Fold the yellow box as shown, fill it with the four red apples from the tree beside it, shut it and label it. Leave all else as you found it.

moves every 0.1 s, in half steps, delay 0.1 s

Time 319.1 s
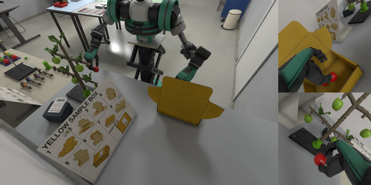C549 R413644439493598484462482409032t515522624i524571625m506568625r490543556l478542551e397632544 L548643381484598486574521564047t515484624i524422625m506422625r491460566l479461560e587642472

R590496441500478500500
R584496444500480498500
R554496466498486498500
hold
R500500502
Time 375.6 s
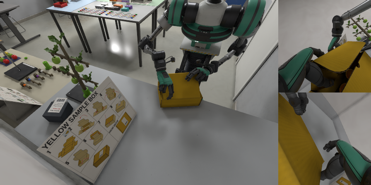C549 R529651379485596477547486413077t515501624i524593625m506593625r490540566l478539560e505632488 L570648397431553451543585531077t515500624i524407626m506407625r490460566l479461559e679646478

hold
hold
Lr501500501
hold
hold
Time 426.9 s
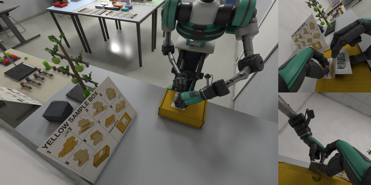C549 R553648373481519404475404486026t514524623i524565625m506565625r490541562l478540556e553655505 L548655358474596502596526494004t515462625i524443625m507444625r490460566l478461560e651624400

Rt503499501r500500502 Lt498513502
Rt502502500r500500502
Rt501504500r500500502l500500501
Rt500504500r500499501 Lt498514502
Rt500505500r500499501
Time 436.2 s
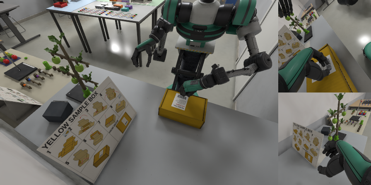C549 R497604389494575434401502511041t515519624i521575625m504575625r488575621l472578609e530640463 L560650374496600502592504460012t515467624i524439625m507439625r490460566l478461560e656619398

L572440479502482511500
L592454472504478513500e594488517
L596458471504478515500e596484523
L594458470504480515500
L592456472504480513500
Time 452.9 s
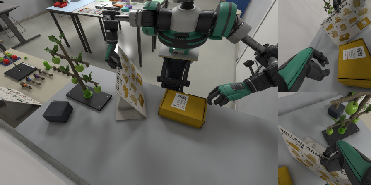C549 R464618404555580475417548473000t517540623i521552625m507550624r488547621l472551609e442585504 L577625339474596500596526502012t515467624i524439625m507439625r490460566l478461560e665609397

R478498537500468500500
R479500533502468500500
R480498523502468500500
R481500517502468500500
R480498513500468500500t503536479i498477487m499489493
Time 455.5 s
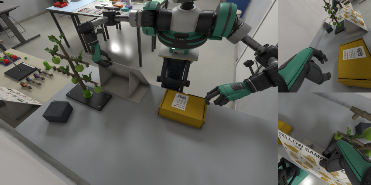C549 R449618416554580528471548417001t517536624i522553625m505551624r488548621l472552609e443586505 L577625339474596499596526502042t515481624i524424626m507424625r490460566l478461560e665609397

R500500498500506500500t499493499i500509500m500510500r500511500l499511500
Rt499486500i500514500m500515501r500515500l499516500e502506500
R500500500500504500500t499481500i500518500m500515501r500519500l500520500
R500498502500506500500t499488500m499514501r500512500l501513500 L505498505
Rt500495501r500511500l501509500 L528488527
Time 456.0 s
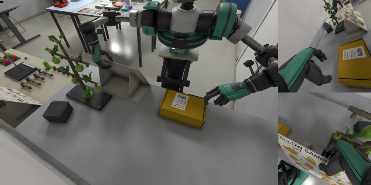C549 R449619416554580525467548419029t516523624i522568625m505566625r488564621l471569609e443587506 L577625339474596500596526502051t515486624i524420625m507419625r490460566l478461560e665609397

R500498500500504500500 L551478549
R499488496 L554478553
R497478491500502500500t500501500i499500501r500502500 L545480546
R494474487 L540484541e550398553
R494478487500502500500 L531486537502504500500e541340549
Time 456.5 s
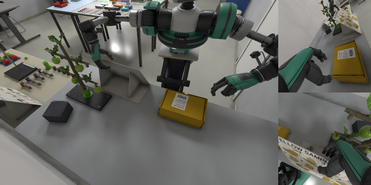C549 R448616415555580524464548420042t515518625i522575625m504575625r488575621l472577609e442586505 L588621349474596499596526503051t515486624i524420625m507419625r490460566l478461560e678598408

R496482489 L524488530502502500500e514330539
R495482491 L526486524500498500500e502382539
R495484493 L529488523e502432541
R497484491 L529490523e502458537
R504474503500502500500 L523492520e503476531
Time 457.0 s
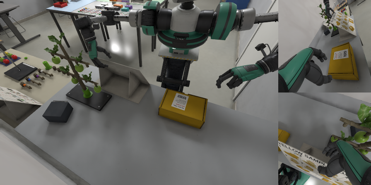C549 R447611412556580523463548420041t515519625i521575626m504575625r488576621l472578609e441584501 L596617358474596499596526502051t515486624i524420625m507419625r490460566l478461560e683563422

R514450525
R528442553
R541452573
R549464585e525538548 L502500500
R552468591e527544545
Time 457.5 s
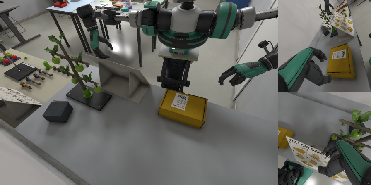C549 R452600422555580522462548421041t515519625i521575626m504575625r488576621l472578609e443586507 L598616360474596500596526502051t515486624i524420625m507419625r490460566l478461560e683562423

R545476576
R524490538
R507496509
hold
hold
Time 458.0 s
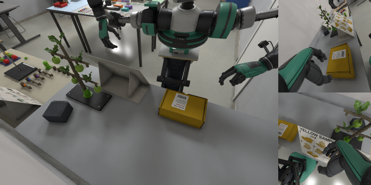C549 R461596436555580522462548421041t515519625i521575626m504575625r488576621l472578609e448594514 L598616360474596500596526502051t515486624i524420625m507419625r490460566l478461560e683562423

hold
hold
L500498502
L500498502
hold
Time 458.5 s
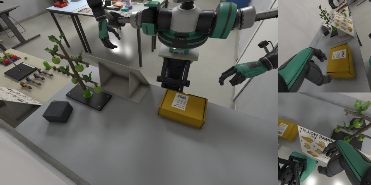C549 R461596436555580523463548421041t515519625i521575626m504575625r488576621l472578609e448593514 L598616360474596499596526502051t515486624i524420625m507419625r490460566l478461560e683562423

hold
hold
hold
hold
hold
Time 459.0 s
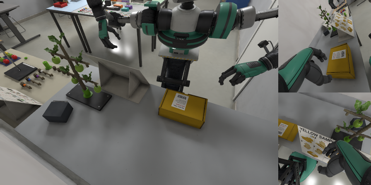C549 R461596436555580523463548421041t515519625i521575626m504575625r488576621l472578609e448593514 L598616360474596499596526502051t515486624i524420625m507419625r490460566l478461560e683561424

hold
hold
hold
hold
hold
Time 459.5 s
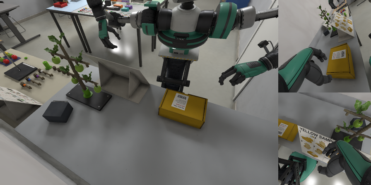C549 R461596436555580523463548421041t515519625i521575626m504575625r488576621l472578609e448593514 L598616360474596500596526502051t515486624i524420625m507419625r490460566l478461560e683561424

done
